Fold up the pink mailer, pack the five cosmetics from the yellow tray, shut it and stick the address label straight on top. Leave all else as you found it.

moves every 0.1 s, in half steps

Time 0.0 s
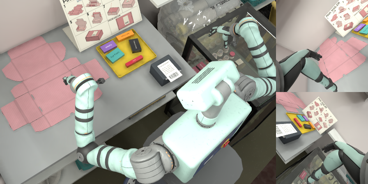C560 R622816501500600500431500572080t513490603i518589604m503590605e675814439 L458804419500600500569500428081t513510603i518411604m503410605e475818357

R501496498 L501498496
B502504495
R499496496 B508515482
L495498496 B516528467
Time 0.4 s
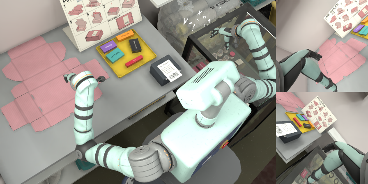C560 R624816499499600499434500575080t513490603i518589604m503590605e674814436 L458803423499600500566500425081t513510603i518411604m503410605e472818358

B523538455
B527543448
B526543449
B522538455
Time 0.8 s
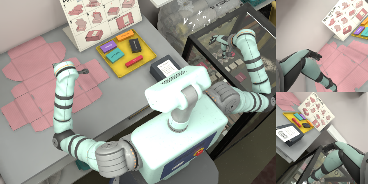C560 R619815487501600500445500583080t513490603i518589604m503590605e663814418 L444805434500600500556500417081t513510603i518411604m503410605e452818370

B515527468
B508513484
hold
hold
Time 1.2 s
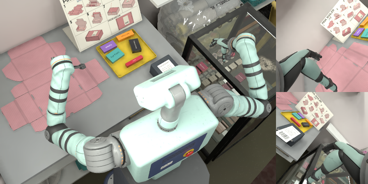C560 R619816483500600500450500587080t513490603i518589604m503590605e658815410 L441805441500600500550500414081t513510603i518411604m503410605e443817376

hold
hold
hold
hold
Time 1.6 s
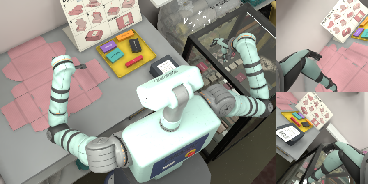C560 R620816483500600500450500586080t513490603i518589604m503590605e658814411 L442804441500600500550500414081t513510603i518411604m503410605e444818376

hold
hold
hold
hold
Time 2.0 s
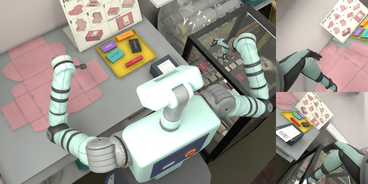C560 R620816483500600500450500586080t513490603i518589604m503590605e658814411 L442804441500600500550500414081t513510603i518411604m503410605e444818376

R499504497e536456480 L499506497e434462463
R497520497e564412463 L498522499e370412426
R497532495e557412465 L495534496e371386422
R499532497e536432478 L495534494e410390441
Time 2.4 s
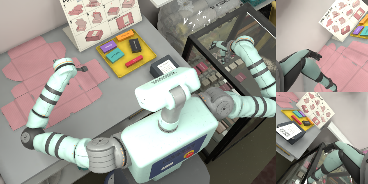C560 R620822483501600499450501586080t513490603i518589604m503590605e668800405 L442811441498600499551500414081t513510603i518411604m503410605e424802365

R501520498e521446486 L497518495e448404459
Re512456489 Le473422473
hold
L500494494
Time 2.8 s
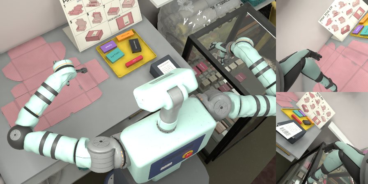C560 R620824483500600500450500586080t513490603i518589604m503590605e671791403 L442812441499600500550500414081t513510603i518411604m503410605e417787359

hold
R499496497
Lt501500500i500499500
Lt520487502i501492497m500496500
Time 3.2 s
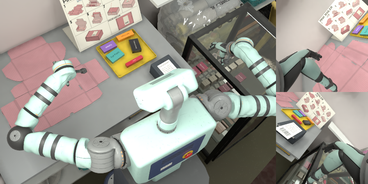C560 R620823483500600500450500586080t513490603i518589604m503590605e671791403 L442812441500600500550500414081t513510603i518411604m503410605e416787359

Lt544462495i502484491m500486497
Lt549437479i504471480m500473490
Lt527423463i504473479m500471487
Lt497434463i503483485m500475484
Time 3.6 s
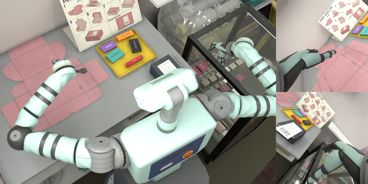C560 R620823483500600500450500586080t513490603i518589604m503590605e671791403 L442812441500600500550500414057t566456588i521386589m503386598e416787359

Lm500487490
Lt484482491i501497496m500493493
Lt490494498i500497497
Rt501500500i500501500 Lt494497499
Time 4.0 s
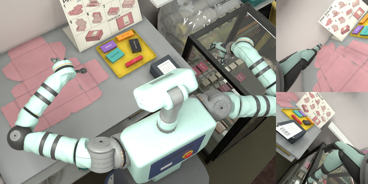C560 R620823483500600500450500586080t513490603i518589604m503590605e671791403 L442812441500600500550500414026t551415564i522381584m503372587e416787359

Rt520513502i501508497m500504499 Lt496498499i500498497
Rt544538495i502516491m500514497 Li500498498
Rt550563479i504529480m500527490 Li500500499
Rt527577463i504527479m500529487
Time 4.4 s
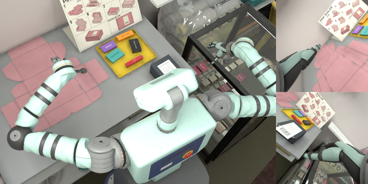C560 R620823483500600500450500586064t562531595i520609594m503609600e671791403 L442812441500600500550500414025t547413563i522379581m503371586e416787359

Rt497566463i503517485m500525484 Li500501501
Rt483541476m500513490
Rt484518490i501502497m500507493
Rt490507498
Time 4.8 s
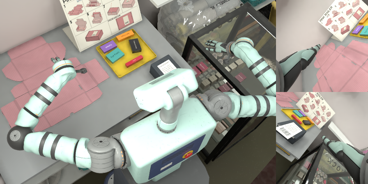C560 R620823483500600500450500586026t553583564i522618585m503627588e671791403 L442812441500600500550500414025t547413563i522380581m503371586e416787359

R492498498t494503499 L497500497
R471504499500496500500 L487506494498502499500
R443512501499492497500t498502499 L474516490498506499500
R405520502497488497500 L455528484496510499500
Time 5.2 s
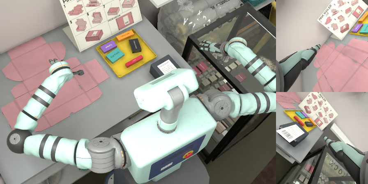C560 R611826484501600499446502584024t547587563i523618585m503629586e670790407 L438815440500600498548499412025t547413563i522380582m503371586e416788356

R375526503497486497500t499501499 L441536480494512498500
R361530503499484497500 L438542479494512498500
R370528502498484499500 L441540480494510498500
R404520500498486499500e443412597 L455528484496508499500
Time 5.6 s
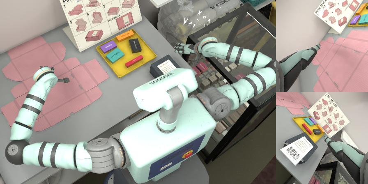C560 R585833485505600497438506578023t546587562i523618585m503629586e662775433 L426823436501600494541494409025t547413563i522380582m503371586e416793347

R437512501500492500500e454452567 L469518486496506499500
R449510501499494502500 L476514488498506499500
R449510501499492502500 L480514490498504499500
R432516502497490501500 L472518489496506499500
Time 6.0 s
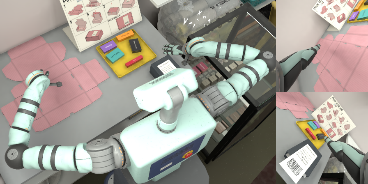C560 R573836485506600496434507575023t546587562i523618585m503629586e655777445 L420828434502600492536491407025t547413563i522380582m503371586e416794343

R398522506498488499500 L454530486494510498500
R369528505497484497500 L441540482494512498500
R358530504497482497500 L437544480494512498500
R361530503499482497500e367582557 L438542479494512498500
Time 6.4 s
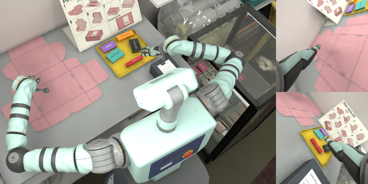C560 R543844487509599493425511565023t546587562i523618585m503629586e633801461 L406837430503599486527486405025t547413563i522380582m503371586e416797341

R365530502499484497500e366566542 L438540477494512500500
R367530503499484497500e363550529 L440540477494512500500
R367530505498484499500 L441538480494512498500
R366532507498484499500 L441540480494512498500
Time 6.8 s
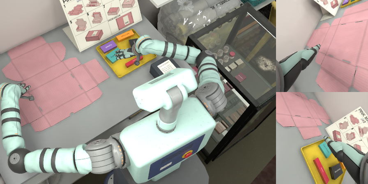C560 R512851488514599492418516555023t546587562i523618585m503629586e603812468 L392847425503598481517481403025t547413563i522380582m503371586e417800341

R364532506498484499500 L439542479494512500500
R366532507498484499500 L439540481492514500500
R370532506498484499500 L441538482492512500500
R385530506500486500500 L449534482494510500500
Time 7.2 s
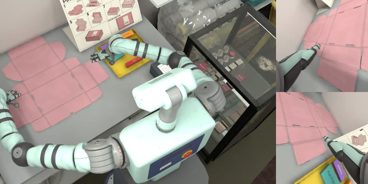C560 R483859489518598491412520543023t546587562i523618585m503629586e571812466 L379857421503597475508475403025t547413563i522380582m503371586e419804348

R417520504501490503500 L467524486496508501500
R451512502501496503500 L482512490497506501500
R482504503
L503494499
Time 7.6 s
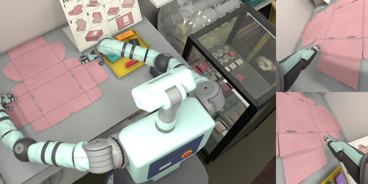C560 R472861490519598492411520540023t546587562i523618585m503629586e555809460 L374860419503596474504474404025t547413563i522380582m503371586e420804353

hold
R504498499499500502500
hold
hold
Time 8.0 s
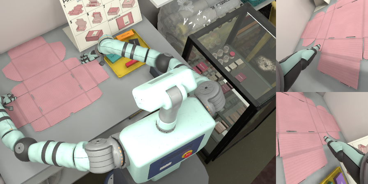C560 R473861490518598492410520540023t546587562i523618585m503629586e555809460 L374860419502596474504474404025t547413563i522380582m503371586e420804353

hold
hold
R506494500 L504492499
R506494500 L505490497
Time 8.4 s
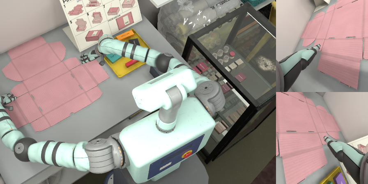C560 R473861490518598492410519540023t546587562i523618585m503629586e556809460 L374860419502596474504474404025t547413563i522380582m503371586e420804353

hold
L504496499
hold
hold
R503508497 L503508497
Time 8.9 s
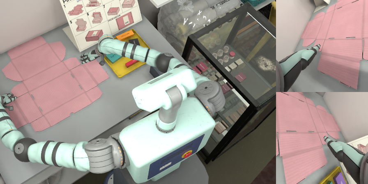C560 R473861490518598492410519540023t546587562i523618585m503629586e556809460 L374860419502596474504474404025t547413563i522380582m503371586e420804353

R503522497 L503522497
R503538497 L501538496499500502500
R501548496 L501548496
R499542496 L503542497
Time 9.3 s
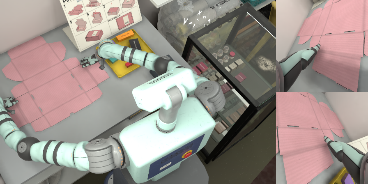C560 R473871489518598492410520540023t546587562i523618585m503629586e554812458 L374869419502596473504473404025t547413563i522380582m503371586e421808355

R503528499 L503526497
R505516497i500502497 L504516495m500501501
Lm501503503
R500510500499498496500i500501498m501498503 Lm501504505
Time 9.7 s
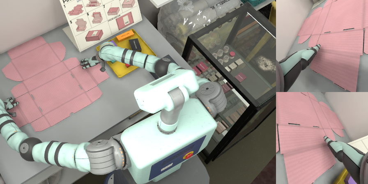C560 R473872489515599493410517540025t546587562i522620582m503631583e553813456 L374871418501597476505476403028t547413563i522378580m503368581e422809356

Lm501504505
Ri501501498m502497504
R503506499 L502506501i501502502m501505506
R500502492i501501498 L504500499490506499500
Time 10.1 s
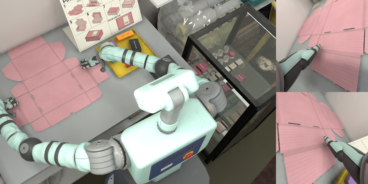C560 R473873489515599494410516540026t546587562i522620582m503631583e554814456 L374871418501597476504476403027t547413563i522379580m503368582e422809356

R500498485i501500497 L509494497488512498500i501502503m501506507
R500494481i502500497m502496505 L512492495488512498500
R502492480i503498499m503495505 L513490493490510499500i501502502
R503492484i502499500m505495506 L511492493492508500500i500503503m504506507
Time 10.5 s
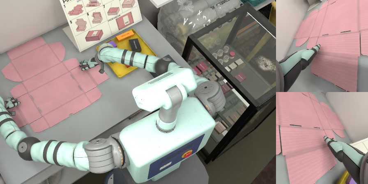C560 R472872486516598493410518540024t546587562i523620580m501630584e555814457 L375869418499596472497472404025t547413563i523381583m502370584e422808356

R505494491i500502500m505495506 Li500503503m504506507
Rm505495505 Li500500499m505506507
Ri499500501m505495505 Li500499499
Ri499498502m505496504 Li500498498
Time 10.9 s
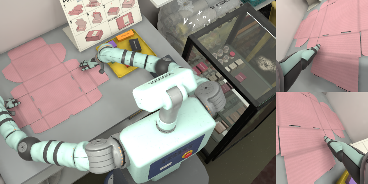C560 R472871486517598493410518540024t546587562i523621580m502628586e555814457 L375869418499596471497471404025t547413563i523381583m502371586e422808356

Rm505496504 L506500495i500498498m505505505 B493500500
Lm506505505 B479500500
Rm506495505 B464499500
Ri500501500m507494506 B455499501
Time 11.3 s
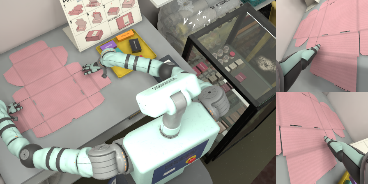C560 R476872480516598493410518541025t546587562i522621581m501630583e561815450 L379869412500596472497472404026t547413563i523379581m501369583e426808347

R511494485499498497500m508494506 Lm508508508 B453499501
Ri500500501m506494506 B458499500
Ri500499501 B471499500
Ri500500499 Lm503503502 B488500500
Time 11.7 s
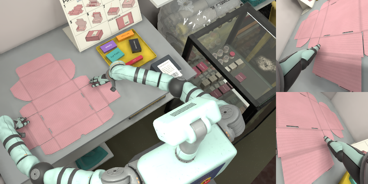C560 R487870461517598493410518540022t546587562i522620582m506624590e568814434 L391868393499596471497471404023t547413563i523379581m506376590e435808334

Rm502499501
Ri501501498m501500500 Lm502501501
Rm501501499 Lm501498499
Rm501502499 Lm501497498
